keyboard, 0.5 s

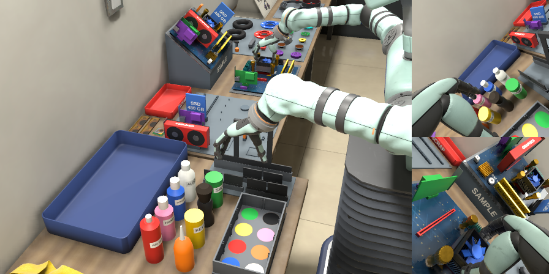R 205 783 1597, 1 100 5, -95 -1 33, 49, tips 12 8 104, 16 69 105, 4 69 105. L 57 608 768, 6 100 -2, 94 -6 -33, 81, tips 13 10 103, 18 -89 104, 3 -90 105. Base. Camera 841, -2 58 81, 100 4 0

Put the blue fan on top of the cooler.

R> a1 r21 w1 z4 thumb -6 -51 18 index 0 34 9 middle -1 19 5 L> a1 w2
